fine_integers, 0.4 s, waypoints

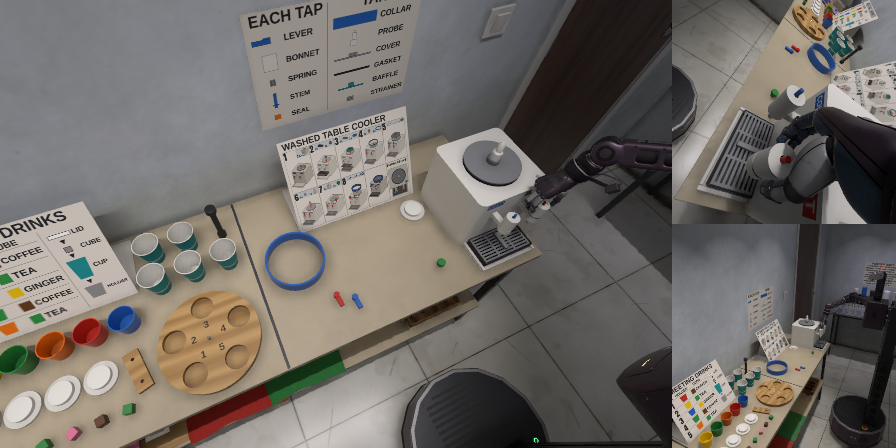R 494 -250 206, -5 -17 -98, 26 95 -18, 43, tips 13 12 104, 20 67 105, 5 67 105, -8 34 56, -18 33 50. Base. Camera 232 517 988, 47 -24 -85, -42 -91 2
49399,-24958,20594,-4176,-30760,2748,4286,1265,1158,10434,2031,6702,10511,500,6708,10503,-816,3388,5561,-1823,3294,5016,0,0,0

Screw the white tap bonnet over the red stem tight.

49448,-24805,20704,8923,-30500,2669,4266,1263,1128,10432,2033,6763,10511,505,6755,10497,-819,3357,5505,-1790,3301,4948,11,11,1
